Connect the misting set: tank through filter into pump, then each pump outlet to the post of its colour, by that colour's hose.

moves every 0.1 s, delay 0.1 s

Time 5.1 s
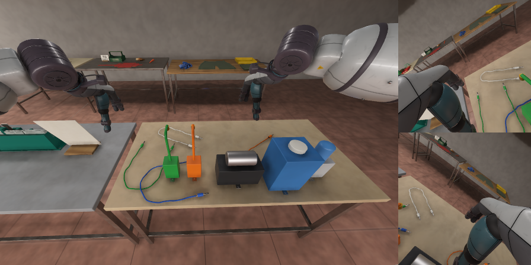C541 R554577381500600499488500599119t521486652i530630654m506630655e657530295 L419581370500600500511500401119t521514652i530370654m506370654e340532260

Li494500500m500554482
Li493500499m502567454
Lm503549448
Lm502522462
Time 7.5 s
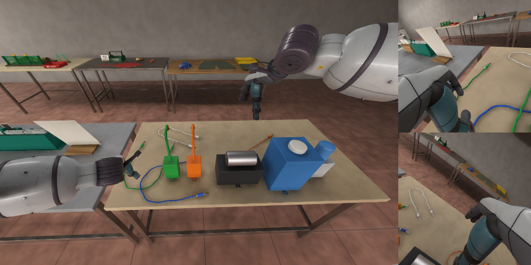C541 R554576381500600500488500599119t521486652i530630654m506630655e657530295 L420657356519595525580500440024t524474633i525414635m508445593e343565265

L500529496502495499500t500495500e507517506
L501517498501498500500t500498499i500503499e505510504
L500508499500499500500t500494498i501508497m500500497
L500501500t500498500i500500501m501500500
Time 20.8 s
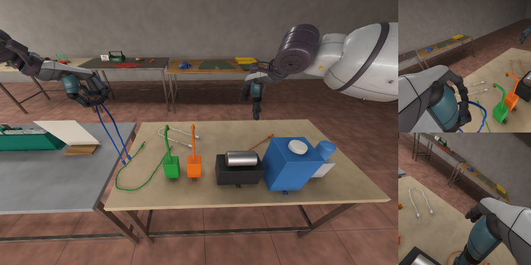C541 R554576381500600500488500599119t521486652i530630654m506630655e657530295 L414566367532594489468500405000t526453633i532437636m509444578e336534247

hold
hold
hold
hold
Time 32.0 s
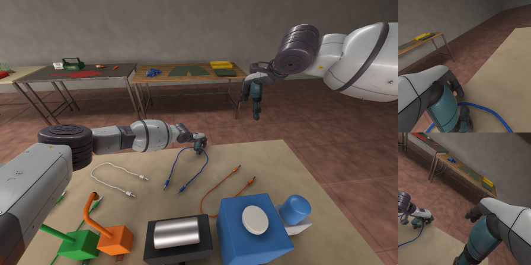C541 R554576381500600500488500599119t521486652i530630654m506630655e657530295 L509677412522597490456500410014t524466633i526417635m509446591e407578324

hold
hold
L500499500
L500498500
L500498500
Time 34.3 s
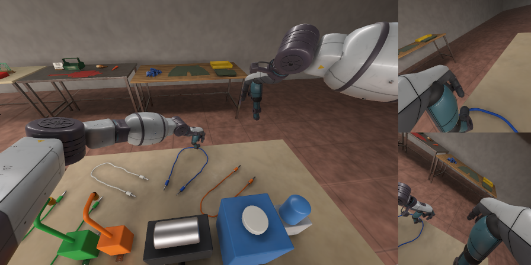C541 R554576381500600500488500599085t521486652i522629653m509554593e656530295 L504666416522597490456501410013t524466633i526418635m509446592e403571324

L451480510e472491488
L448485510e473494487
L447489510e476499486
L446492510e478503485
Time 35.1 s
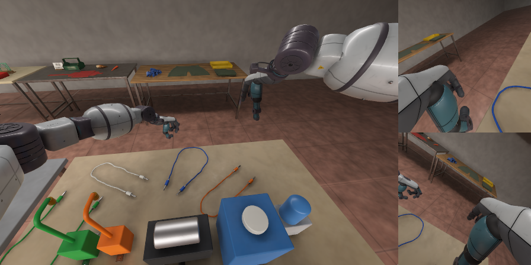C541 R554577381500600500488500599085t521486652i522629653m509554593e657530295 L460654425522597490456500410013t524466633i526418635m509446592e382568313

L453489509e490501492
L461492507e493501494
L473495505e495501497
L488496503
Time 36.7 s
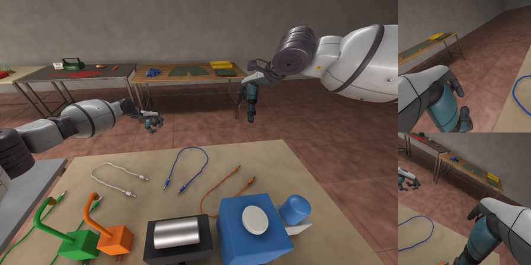C541 R547578377489599491489507599085t521486652i522629653m509554593e656531296 L437648430522597490456500410013t524466633i526418635m509446592e377569309

R478504487491503512500
R475504485489503513500e498501504
R473503483487504515500e497499504
R471501482486505516500e497500504
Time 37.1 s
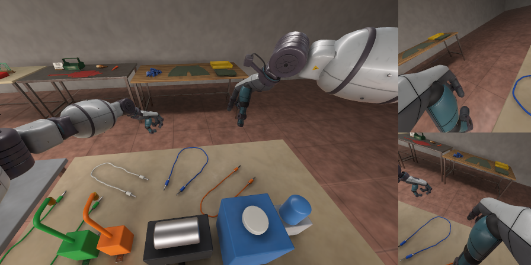C541 R536580370471593478491520597085t521486652i522629653m509554593e655530297 L437648430522597490456500410013t524466633i526418635m509446592e377569308

R470499481484506516500e496501505
R469496481482506517500e496502506
R467493481481507518500e496502506
R467492481480509518500e496503506
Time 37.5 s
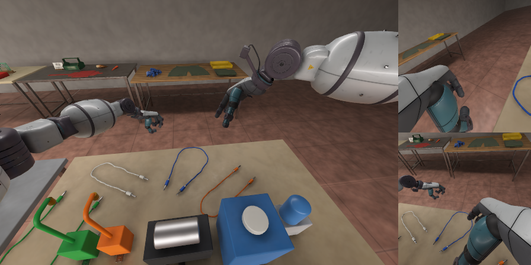C541 R522578361448576461492542591085t521486652i522629653m509554593e654530300 L437648430522597490456500410013t524466633i526418635m509446592e377568308

R467487482478510518500e497502505
R468484484476511519500e495502506
R469482486474512519500e494503507
R470480490472512518500e495503507
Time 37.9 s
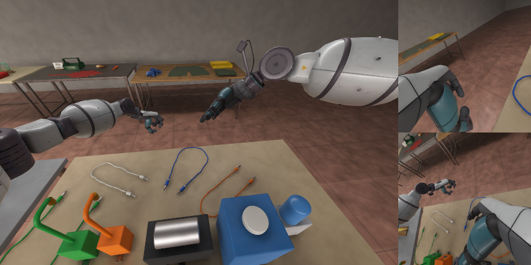C541 R507571353424543451491568573085t521486652i522629653m509554593e652531302 L437648430522597490456500410013t524466633i526418635m509446592e377569308

R471478494470513518500e494503508
R473476498469515517500e495504507
R476477502467515516500e495505507
R478477506466515515500e494504508
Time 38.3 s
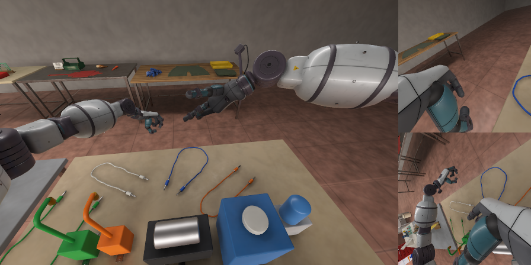C541 R494559351409501458483590539085t521486652i522629653m509554593e649532306 L437649430522597489456500410013t524466633i526418635m509446592e377569308

R481479511464516515500e494504507
R484483515463516514500e494505507
R486485520462516513500e494504508
R488490523461516511500e494505508
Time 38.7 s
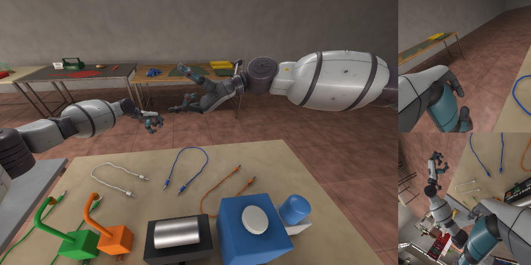C541 R485549358406467490467594494085t521486652i522629653m509554593e646534309 L437648430522597490456500410013t524466633i526418635m509446592e377569309

R490496525460516510500e494505508
R493498526459516510500e493503507
R495504526458516510500e494504507
R496508525457516509500
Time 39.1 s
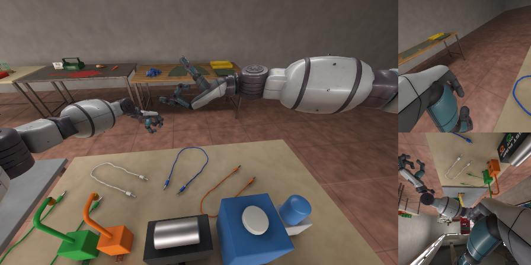C541 R482547371415461536447570452085t521486652i522629653m509554593e643535313 L437648430522597490456500410013t524466633i526418635m509446592e377569308

R498513524455516508500
R499515520454516507500
R500519515453516507500
R500522510452516507500
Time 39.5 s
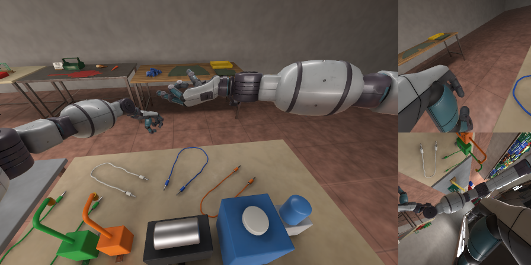C541 R481554382432491573427522435085t521486652i522629653m509554593e641536315 L437648430522597490456500410013t524466633i526418635m509446592e377569308

R501524505452516507500
R502524499453516506500
R502524494455516505500
R501523490457515505500
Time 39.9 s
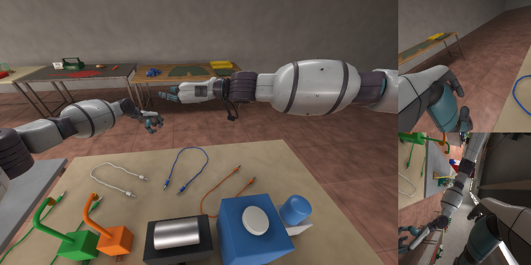C541 R483567383450542576414473457085t521486652i522629653m509554593e639534317 L437648430522597490456500410013t524466633i526418635m509446592e377569308

R501522487459515505500
R502521484461515504500
R502519482463514503500e497496502
R501518480465513502500e496493502
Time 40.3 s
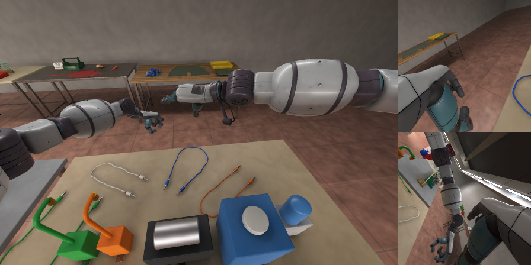C541 R484578376460578548411454502085t521486652i522629653m509554593e638535318 L437648430522597490456500410013t524466633i526418635m509446592e377569308

R501515479468513501500e496495502
R501514479470513500500e497497502
R502513479472512500500e497498502
R501510480474511499500e498497502
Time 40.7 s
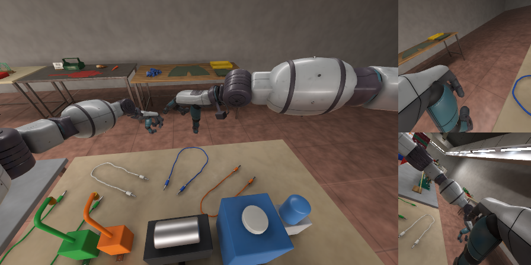C541 R485586366465593514416463540085t521486652i522629653m509554593e636533320 L437649430522597490456500410013t524466633i526418635m509446592e377569309

R501509481476510499500e496497503
R501506482479509499500
R502506483482508498500
R501504485484507498500
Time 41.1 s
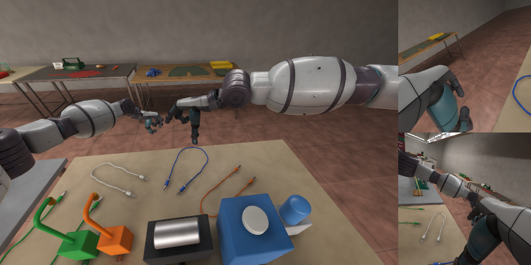C541 R486589356466593487424482562085t521486652i522629653m509554593e635532320 L437648430522597489456500410013t524466633i526418635m509446592e377569308

R501503487486506498500
R501503490489505498500
R501502492492504499500
R501502494494503499500
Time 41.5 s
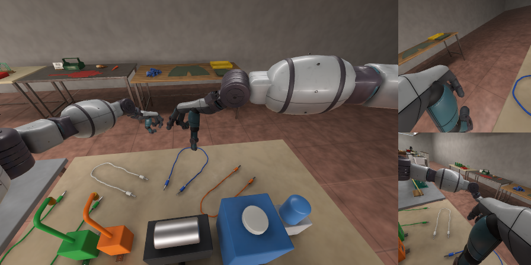C541 R486590350467590472429496571085t521486652i522629653m509554593e635532321 L437648430522597490456500410013t524466633i526418635m509446592e377569308

hold
R500500499499501500500
hold
hold
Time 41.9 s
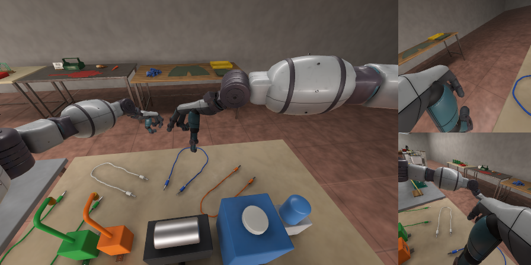C541 R486590349467589469431500573085t521486652i522629653m509554593e635532321 L437648430522597490456500410013t524466633i526418635m509446592e377569308

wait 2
R500514500t500503501i500490502
R500530500t500507501i500486502e498511503
R500543500t500510501i500485501e497517505
R500547501500500500500t500511500i500488500e497521505
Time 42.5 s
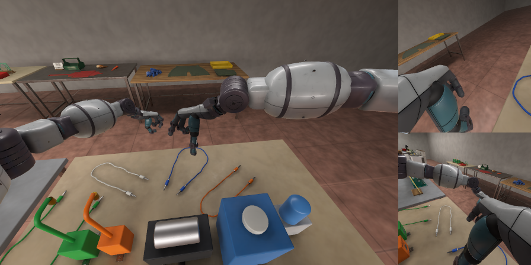C541 R486597349467589469431500572078t522489653i522621654m509554593e634534321 L437648430522597490456500410013t524466633i526418635m509446592e377569309

R501552500t500510500i500489500e496525505
R501553500t500510500i500489496
R500553499t500511500i501489490
R500553500500500500500t500510499i502490485
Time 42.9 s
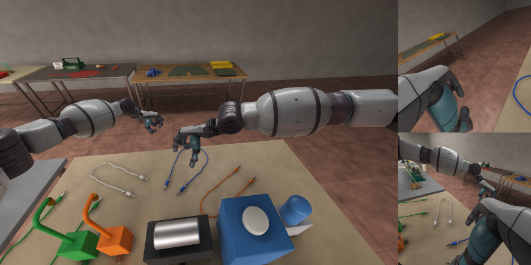C541 R487618349467589469431500572057t522502653i522605654m509554593e633545323 L437648430522597490456500410013t524466633i526418635m509446592e377568308

R500553500t500510494i502491485e493527503
R500554500t502511486i502491491
R500553500t502511482i501491496
R501554500t501509486i501491499
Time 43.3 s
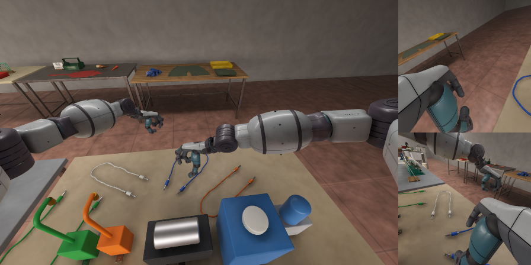C541 R486642349467589468431500572036t523517647i524591636m509554593e630557325 L437648430522597490456500410013t524466633i526418635m509446592e377569308

R501550501t501508493e492528500
R501544500t500509498e491524500
R500535500t500508499e493521499
R501527499500500499500t500506499e496518499
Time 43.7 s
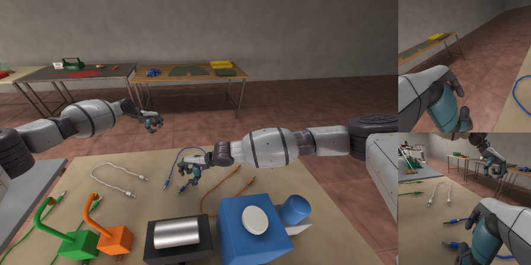C541 R486663349467589468431500572020t524528634i526582635m509554593e626570325 L437648430522597490456500410013t524466633i526418635m509446592e377569308

R500514500t500502500e498511499
Rt500502500e500504499
Rt500499499i500497499m500500499
Rt501504498i501493498m500500496
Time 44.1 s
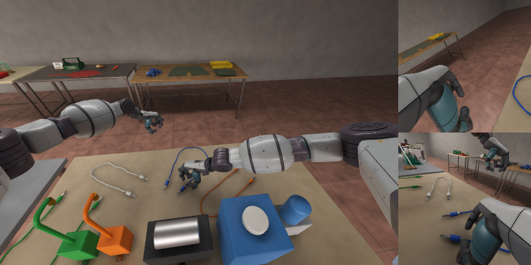C541 R487671349468589468431501572014t524534633i526582635m509554593e624574325 L437648430522597490456500410013t524466633i526418635m509446592e377569308

Rt500499500i500499500m499500500
R496503497t500501501i500502501m500500501
R492506492t500499501
R491511489500500501500
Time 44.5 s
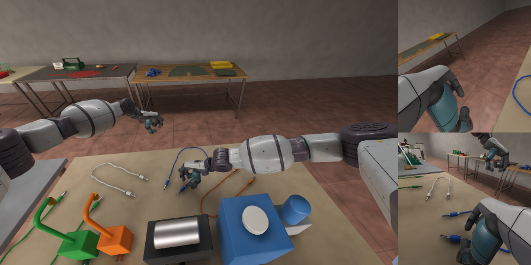C541 R486671348468589468431501572012t524535633i526580635m508554592e624575325 L437648430522597490456500410013t524466633i526418635m509446592e377569308

R492514490
R495514494
R498511498t500502500i500498500
R500508500t500505500i500495500
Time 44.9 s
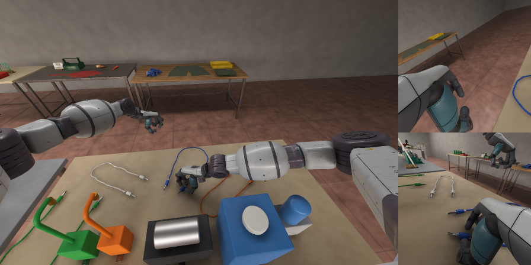C541 R483676344467589468430500572013t524535633i526581635m509554593e622582324 L437648430522597490456500410013t524466633i526418635m509446592e377569308

R500505500
R500502500i501495500
Ri501495500
Ri501495500
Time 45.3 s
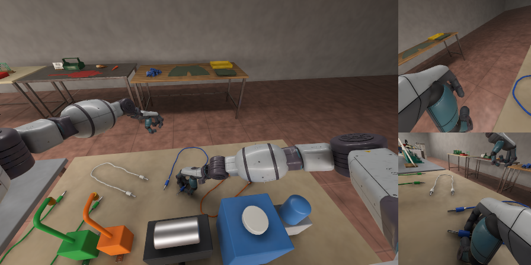C541 R483679344467589468431500572006t525539633i526576635m509554593e622584323 L437648430522597490456500410013t524466633i526418635m509446592e377569308

R500501500t499502500i500495500
Rt500499500i500499500
Rt500504498i501496497m500500498
Rt501509496i502491495m500499496
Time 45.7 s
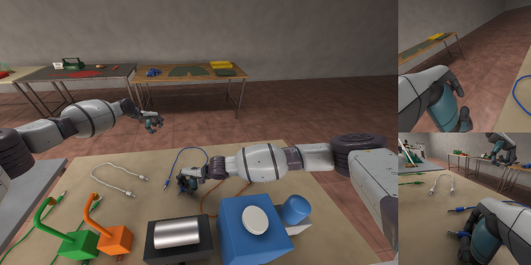C541 R483679344467589468431500572003t525540633i527572636m509554593e622584323 L437648430522597490456500410013t524466633i526418635m509446592e377569308

R500501500t501513494i502488493
R500499500t501510496i502491495m500500496
R501493500t500507498i501494498m500500496
R503486500500498499500t500504499i500497499m500500496
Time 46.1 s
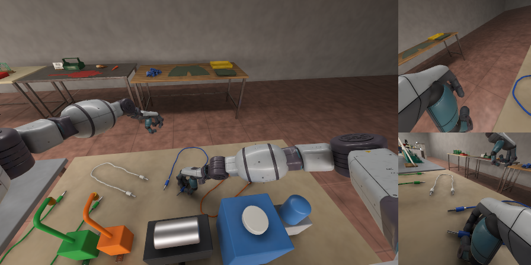C541 R483679344467589468431500572001t525541632i527570634m509554589e622584323 L437648430522597490456500410013t524466633i526418635m509446592e377569308

R509480498499495498500t500503499m500500496e501465511
R516478497498492497500m500500496e500450515
R523481496497490495500m500500496e500448514
R527485496496488494500t501505498m500500496e502459508
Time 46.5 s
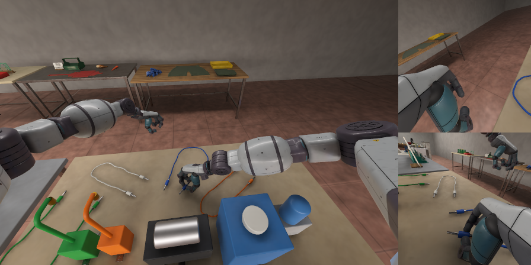C541 R487671344471589465426502567002t524540633i527571635m509554583e623572327 L437648430522597490456500410013t524466633i526418635m509446592e377569309

R531487495495486493500i501496498m500501497e509477498
R534487494495484492500t501506498i501495498e513487493
R537489491496482491500i501494498m500502499
R539491491496482491500t501507497i501494497
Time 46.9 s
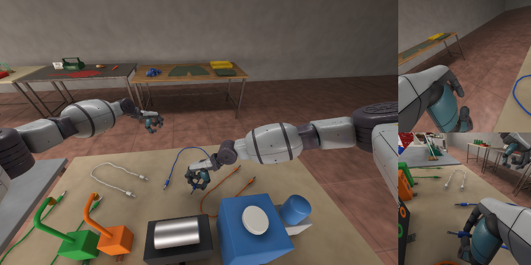C541 R501665341488589457415514551002t524541633i527571635m509555579e627560326 L437648430522597490456500410013t524466633i526418635m509446592e377569308

R539493492496482491500
R539497492497482491500t501508497i501493497e506491496
R539501490498482490500e503490499
R538504491498483490500e501492500
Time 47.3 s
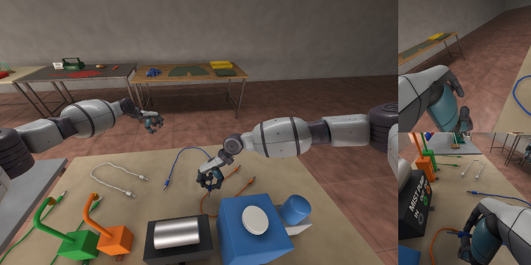C541 R518662337511588453407526527002t524541633i527571635m509556579e632557323 L437648430522597490456500410013t524466633i526418635m509446592e377569308

R535508489499484491500e501495500
R529510487500487492500
R521511485500491494500
R513510484499494497500
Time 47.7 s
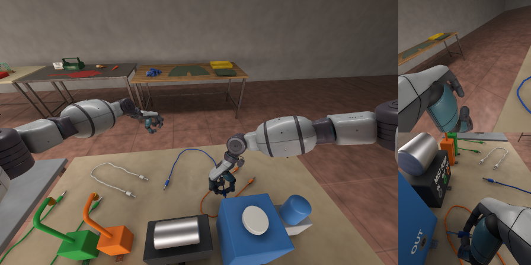C541 R534665332532585457408538506002t524541633i527571636m509556579e633554322 L437648430522597490456500410013t524466633i526418635m509446592e377569308

R506507488t501506498i501494497
R502503494500499499500t501504499i501496499
Rm500499501
Rm500499502
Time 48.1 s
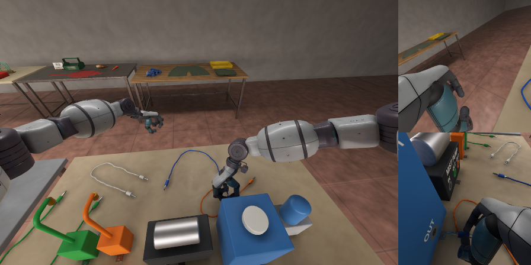C541 R538668327536583459408540501002t524541633i527571636m509556579e634555321 L437648430522597490456500410013t524466633i526418635m509446592e377569308

hold
R501500496
R503500490
R505499485501501500500
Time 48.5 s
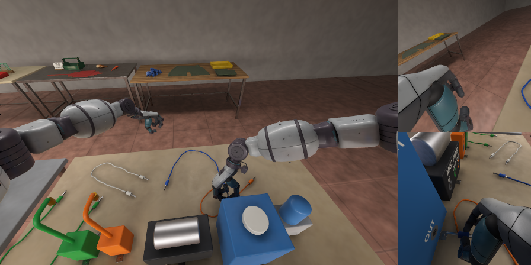C541 R538668326537583459409541501002t524541633i527571636m509555581e634555321 L437648430522597490456500410013t524466633i526418635m509446592e377569308

R505499483e507496493
R503499484
R501500488
R501501492
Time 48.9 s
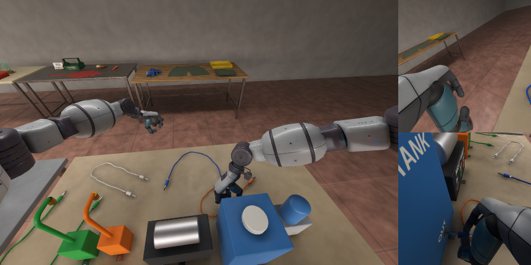C541 R540668320536584459409541502002t524541633i527571636m509555581e637554319 L437648431522597490456500410013t524466633i526418635m509446592e377569309

hold
hold
hold
R500500499
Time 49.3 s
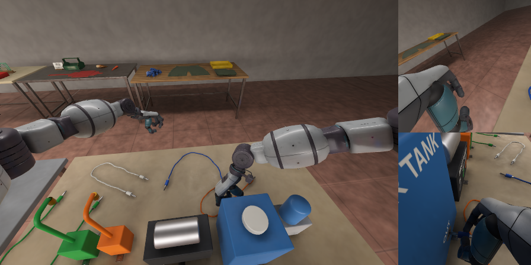C541 R540668318536584459409541502002t524541633i527571636m509555581e638554318 L437648430522597490456500410013t524466633i526418635m509446592e377569309

hold
hold
R500500497
R501500493t501507497i501494496m500500502
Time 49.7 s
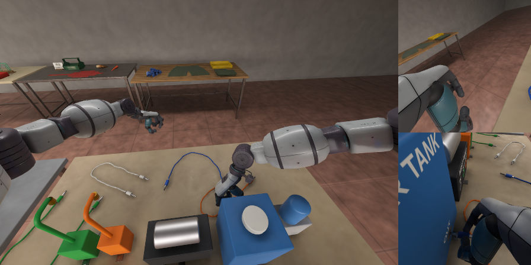C541 R540668318536584459409541502002t524541633i527571636m509555581e638554318 L437648430522597490456500410013t524466633i526418635m509446592e377569309

R501500493t502511495i502490494m500500501
R501500494t503515493i503486492
R501500492t504517492i503484491m500500498
R502500490t504519491i502482490
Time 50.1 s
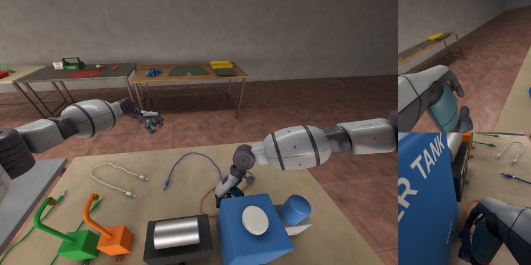C541 R540668316536584459409541502001t523542633i530570635m509555582e639554317 L437649430522597489456500410013t524466633i526418635m509446592e377569308

R503501489t505521489i502480488m500501498
R503501489t507523487i505479486m500501498
R502499489t507524486i505478485
R501499487t507524487
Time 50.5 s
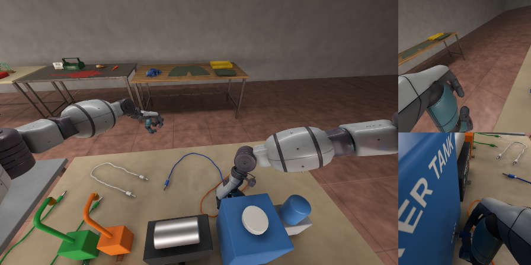C541 R541667314536584459409540502001t522542632i527571635m509556579e640555316 L437649430522597490456500410013t524466633i526418635m509446592e377569308

R500500485t506524487i505477485
R500501482e501499500
R502501481
R503501482
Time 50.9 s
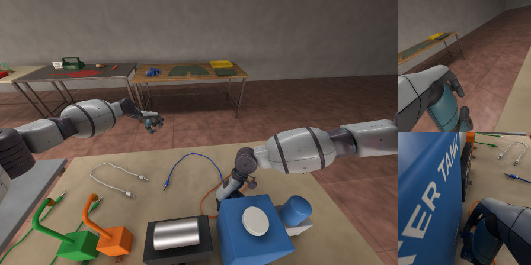C541 R541667311536584459409541502000t518543632i527571636m509556579e640554315 L437649430522597489456500410013t524466633i526418635m509446592e377569307

hold
hold
R501501492
hold
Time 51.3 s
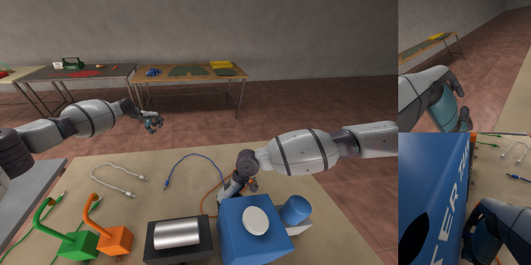C541 R541667309536584459409541502000t518543632i527571636m509556579e641554314 L437649430522597489456500410013t524466633i526418635m509446592e377569308

R501501493
R501501495
R500501498
R499501501
